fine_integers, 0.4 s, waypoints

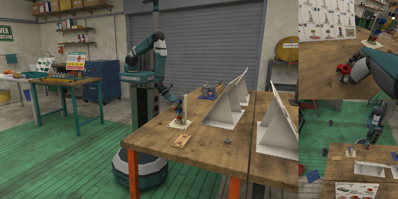R 71 460 15, -40 35 -85, 66 75 0, 27, tips 15 18 125, 15 77 125, 6 43 75. Base. Camera 1346 1147 471, -77 -58 -26, -60 80 -2
7123,45978,1543,-9129,-24400,-2580,2738,1526,1767,12467,1529,7670,12530,619,4339,7453,0,0,0

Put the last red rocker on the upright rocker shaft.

7148,45981,1571,-9145,-24401,-2603,1726,1533,2569,12470,1529,7170,12530,617,4334,7456,-17,0,1
